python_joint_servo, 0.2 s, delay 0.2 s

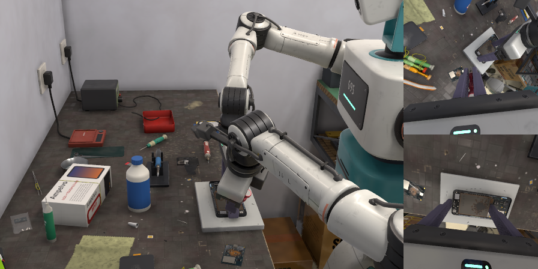R joints 105 14 -112 103 -80 71 76, 398 -22 32, 1 -1 -100, 14 -99 1, 106. L joints 80 66 -74 122 106 -69 -148, 395 144 127, 7 -54 -84, -39 -79 47, 11. Torso joints 275. Base. Camera 432 973 646, 3 -91 -41, -100 -4 1
right.servo_j([1.828, 0.244, -1.946, 1.791, -1.391, 1.231, 1.326])
right.gripper.move(0.106)
left.servo_j([1.402, 1.149, -1.287, 2.129, 1.847, -1.210, -2.580])
left.gripper.move(0.011)
torso.move(0.275)
base.move(0.000, 0.000, 0.000)

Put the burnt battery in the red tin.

right.servo_j([1.838, 0.205, -1.950, 1.768, -1.381, 1.265, 1.337])
right.gripper.move(0.096)
left.gripper.move(0.000)
